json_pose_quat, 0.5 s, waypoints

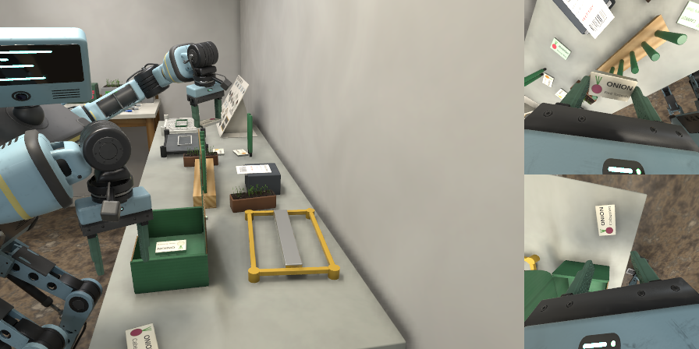R 556 -382 926, 1 -1 -100, -80 -60 0, 66. L 570 274 1026, -1 17 -99, -67 -74 -12, 74. Base. Camera 845 -933 1307, -7 93 -36, 100 8 0
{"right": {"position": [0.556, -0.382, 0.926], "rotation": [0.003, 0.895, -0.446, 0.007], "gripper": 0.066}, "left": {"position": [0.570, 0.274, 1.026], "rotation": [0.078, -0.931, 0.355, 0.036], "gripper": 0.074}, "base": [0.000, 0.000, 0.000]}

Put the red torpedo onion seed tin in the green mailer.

{"right": {"position": [0.576, -0.392, 0.909], "rotation": [0.006, 0.863, -0.506, -0.001]}, "left": {"position": [0.505, 0.177, 1.030], "rotation": [0.113, -0.789, 0.603, 0.028], "gripper": 0.064}}
